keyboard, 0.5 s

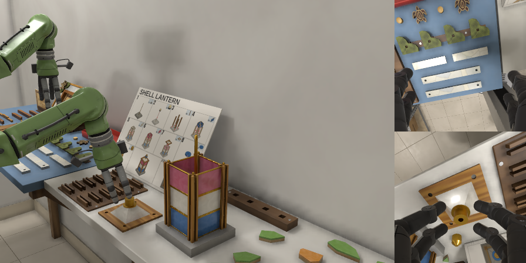R -203 485 985, 23 97 8, -33 0 94, 38, tips 18 -27 146, 18 27 146, -18 27 147, -18 -27 147. L -521 337 1402, 0 100 0, 47 0 -88, 126, tips 18 74 147, 18 -74 147, -18 -74 147, -18 74 147. Base. Camera 561, 0 30 95, 100 -1 0

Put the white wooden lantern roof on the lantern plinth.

R> d4 f27 w1 x1 L> d1
